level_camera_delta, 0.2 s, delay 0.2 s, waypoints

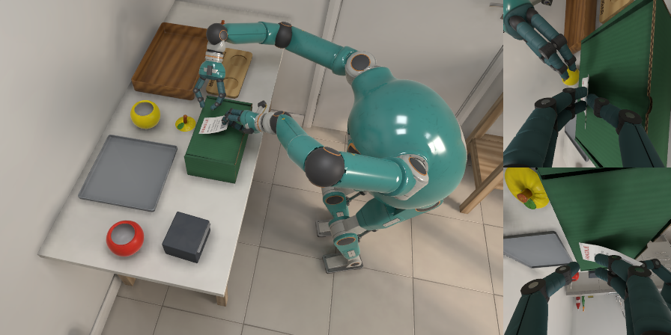R -119 1013 959, -13 76 -64, 97 -2 -23, 22, tips 0 -20 146, 12 19 147, -12 19 147. L -46 1022 890, -71 52 47, 55 83 -10, 0, tips 0 7 145, 12 -6 146, -12 -7 146. Base. Camera 1968, 3 82 57, 100 -3 0

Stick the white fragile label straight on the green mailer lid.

R490511476499499500499t500500500i500500500m500500500 L500510499496500486500t500494497i500506498m500506498 B500500500
